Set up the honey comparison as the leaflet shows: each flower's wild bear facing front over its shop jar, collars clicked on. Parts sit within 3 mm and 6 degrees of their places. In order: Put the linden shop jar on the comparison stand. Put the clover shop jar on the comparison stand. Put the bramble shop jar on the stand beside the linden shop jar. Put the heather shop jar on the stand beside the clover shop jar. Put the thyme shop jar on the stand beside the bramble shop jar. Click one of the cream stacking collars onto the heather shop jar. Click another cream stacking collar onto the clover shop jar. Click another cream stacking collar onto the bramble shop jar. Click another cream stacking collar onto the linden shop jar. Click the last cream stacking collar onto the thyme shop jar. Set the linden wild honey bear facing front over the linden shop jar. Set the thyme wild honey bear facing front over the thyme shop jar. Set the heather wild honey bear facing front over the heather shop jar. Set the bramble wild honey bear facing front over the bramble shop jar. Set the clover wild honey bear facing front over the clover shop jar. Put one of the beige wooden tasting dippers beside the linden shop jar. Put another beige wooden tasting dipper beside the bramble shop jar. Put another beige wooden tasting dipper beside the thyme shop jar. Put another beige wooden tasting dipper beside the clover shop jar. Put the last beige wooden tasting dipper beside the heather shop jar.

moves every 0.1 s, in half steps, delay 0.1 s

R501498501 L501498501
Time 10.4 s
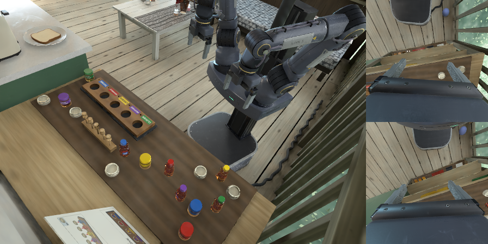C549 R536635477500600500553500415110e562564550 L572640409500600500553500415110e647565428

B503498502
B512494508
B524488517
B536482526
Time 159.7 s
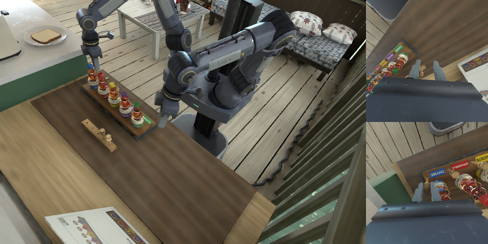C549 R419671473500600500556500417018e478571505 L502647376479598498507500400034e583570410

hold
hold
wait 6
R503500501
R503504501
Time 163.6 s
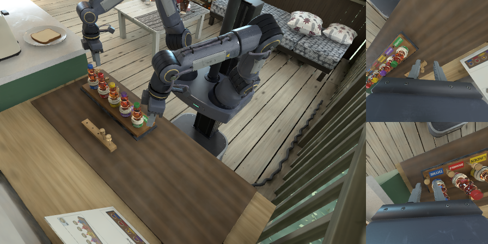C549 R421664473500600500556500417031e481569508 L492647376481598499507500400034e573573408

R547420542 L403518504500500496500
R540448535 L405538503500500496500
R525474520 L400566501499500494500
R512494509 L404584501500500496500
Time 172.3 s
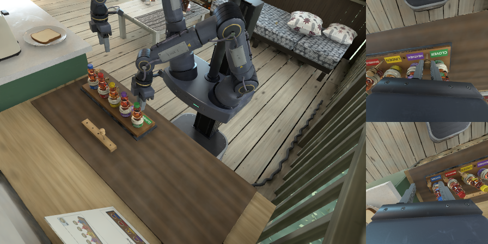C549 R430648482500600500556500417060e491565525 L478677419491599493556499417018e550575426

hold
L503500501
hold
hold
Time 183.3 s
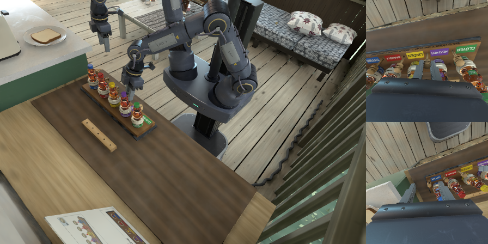C549 R430648482500600500556500417060e491565525 L464677432481597488556500417018e541578436

hold
hold
hold
hold
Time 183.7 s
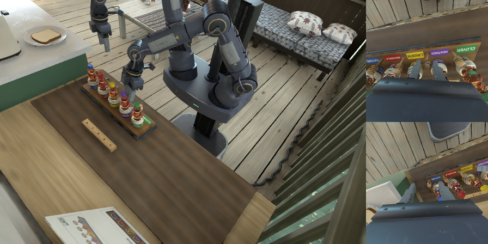C549 R430648482500600500556500417060e491565525 L464677432481598488556500417031e541578436

hold
hold
hold
hold
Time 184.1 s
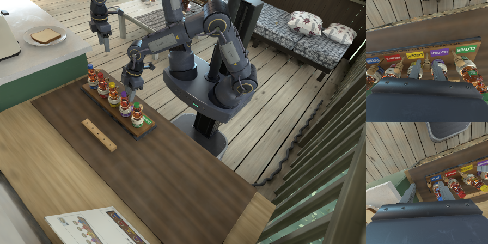C549 R430648482500600500556500417060e491565525 L464677432481598488556500417031e541578436

hold
hold
hold
L502480499
L503456501
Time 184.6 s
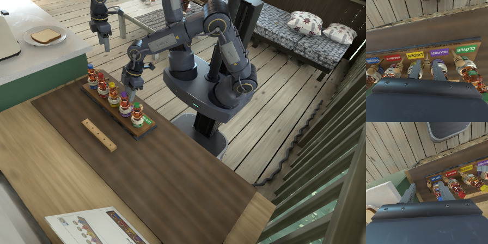C549 R430648482500600500556500417060e491565525 L464677432481598488556500417031e541578436

L507426501
L513402502500500500539
L528392505
L541390507
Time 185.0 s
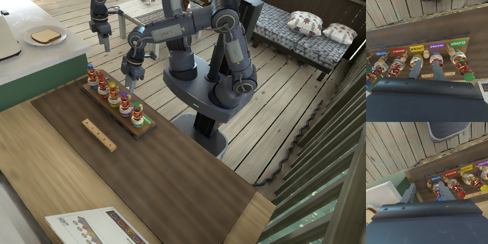C549 R430648482500600500556500417060e491565525 L465661433481597488556500417031e547574436

L549390505
L549392505
L537416504
L524440502
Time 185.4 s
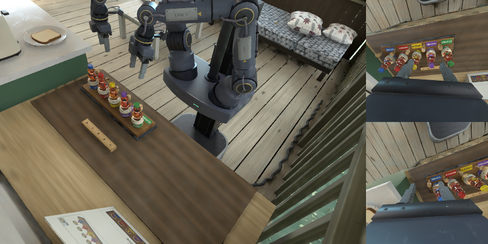C549 R430647482500600500556500417060e491565525 L474639434481597488556501417070e561567436

L512470500
hold
hold
hold
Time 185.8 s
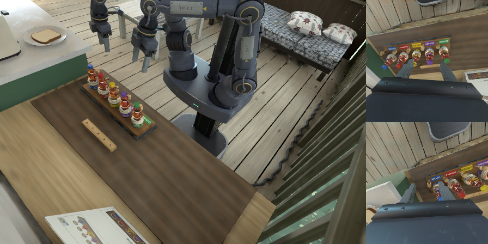C549 R430648482500600500556500417060e491565525 L476633434482598488556500417070e565566436

hold
hold
hold
hold
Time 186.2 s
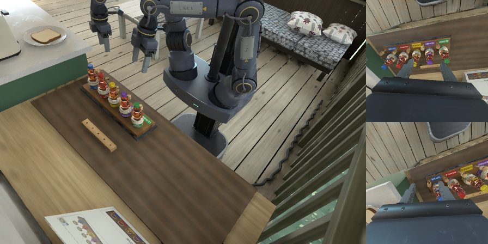C549 R430648482500600500556500417060e491565525 L476633434482598488556500417070e565566436

hold
hold
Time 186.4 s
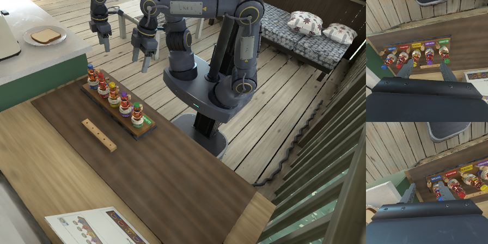C549 R430648482500600500556500417060e491565525 L476633434482598488556500417070e565566436

hold
hold
hold
L503498501
done
